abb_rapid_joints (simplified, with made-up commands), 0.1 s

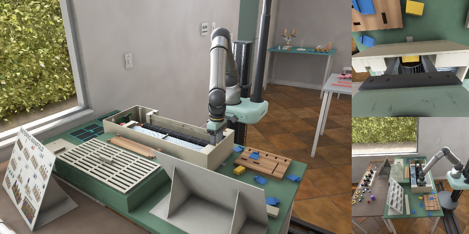R joints -9 40 13 95 -8 46 -66, 567 182 97, 0 4 -100, 100 1 0, 61. Torso joints 498. Base. Camera 1524 642 688, -74 -54 -40, -58 82 -2
MoveAbsJ [-9.3,39.7,12.6,94.6,-8.3,46.1,-65.8], v10, fine, tool0;
g_MoveTo 60.9;
Set_torso [498.5];
Set_base [0.0,0.0,0.0];

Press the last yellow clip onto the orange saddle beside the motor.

MoveAbsJ [-9.2,36.8,13.0,93.5,-7.5,49.9,-65.1], v200, fine, tool0;
Set_base [0.0,0.3,0.0];
